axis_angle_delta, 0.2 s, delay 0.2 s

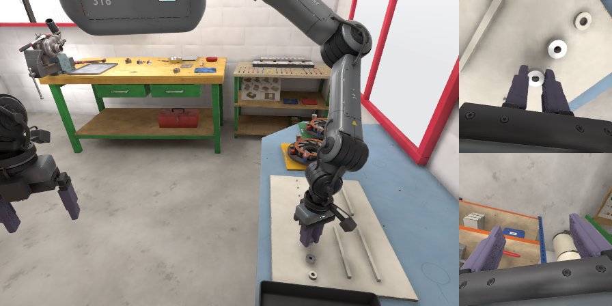R 307 -243 259, 0 0 -100, 0 100 0, 94. L 367 345 46, 0 0 -100, 10 -100 0, 23. Base. Camera 753 -5 613, -82 25 -52, 30 95 -1

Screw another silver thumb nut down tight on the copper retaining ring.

right position: 0.0 0.0 0.0
left position: -4.2 4.0 5.3; rotation: 0.00 0.02 1.00 22.1; gripper: 0.0
base: 0.0 0.0 0.0
